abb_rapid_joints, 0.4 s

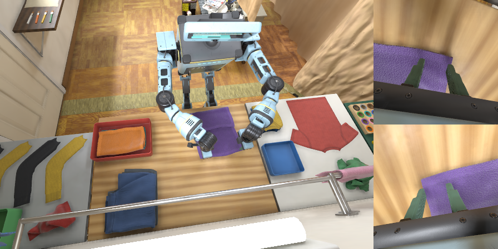R joints 118 12 -86 53 86 -91 -51, 658 -118 816, -2 1 -100, -100 -3 2, 41. L joints 120 15 -91 59 90 -88 -44, 642 116 813, -3 -1 -100, 100 3 -3, 44. Torso joints 320. Base. Camera 942 -287 1835, -43 9 -90, 16 99 2
T_ROB_R: MoveAbsJ [118.2,12.4,-85.9,52.7,85.6,-90.6,-51.2], vmax, fine, tool0;
T_ROB_R: g_MoveTo 41.4;
T_ROB_L: MoveAbsJ [120.0,15.0,-90.8,59.0,90.0,-88.3,-44.2], vmax, fine, tool0;
T_ROB_L: g_MoveTo 43.9;
Set_torso [319.9];
Set_base [0.0,0.0,0.0];

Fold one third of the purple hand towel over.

T_ROB_R: MoveAbsJ [117.3,5.4,-85.9,37.3,85.2,-90.1,-59.6], vmax, fine, tool0;
T_ROB_L: MoveAbsJ [118.4,9.3,-90.5,45.8,90.0,-88.5,-51.7], vmax, fine, tool0;
T_ROB_L: g_MoveTo 41.0;
